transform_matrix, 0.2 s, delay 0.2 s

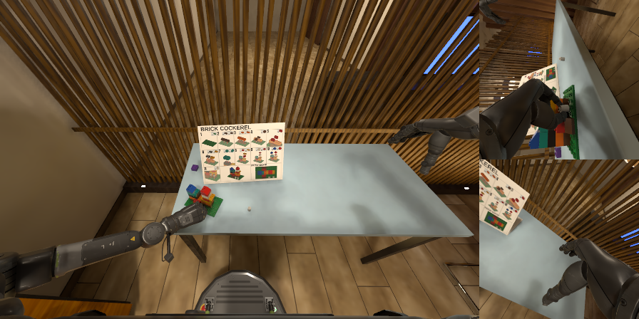R 394 -469 393, 0 0 -100, 100 0 0, 96, tips 15 -12 123, 21 106 124, 4 106 125, -13 107 122, -28 104 102. L 399 171 39, 73 -5 -68, -13 97 -21, 3, tips 16 -35 124, 16 -60 125, 7 -45 63, -10 -43 56, -22 -42 51. Base. Head 0 46. Camera 78 -1 706, 69 0 -73, 0 -100 0
right matrix: -0.002 1.000 -0.004 0.394 1.000 0.002 0.002 -0.469 0.002 -0.004 -1.000 0.393; gripper: 0.096; thumb: 0.015 -0.012 0.123; index: 0.021 0.106 0.124; middle: 0.004 0.106 0.125; ring: -0.013 0.107 0.122; little: -0.028 0.104 0.102
left matrix: -0.671 -0.133 0.729 0.399 -0.243 0.969 -0.047 0.171 -0.700 -0.209 -0.683 0.039; gripper: 0.003; thumb: 0.016 -0.035 0.124; index: 0.016 -0.060 0.125; middle: 0.007 -0.045 0.063; ring: -0.010 -0.043 0.056; little: -0.022 -0.042 0.051
base: 0.000 0.000 0.000
head: 0.000 0.801

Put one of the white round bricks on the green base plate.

left matrix: -0.655 -0.119 0.747 0.402 -0.249 0.966 -0.065 0.170 -0.714 -0.228 -0.662 0.030; gripper: 0.000; thumb: 0.017 -0.042 0.122; index: 0.017 -0.052 0.122; ring: -0.011 -0.042 0.056; little: -0.021 -0.041 0.051
head: -0.001 0.800
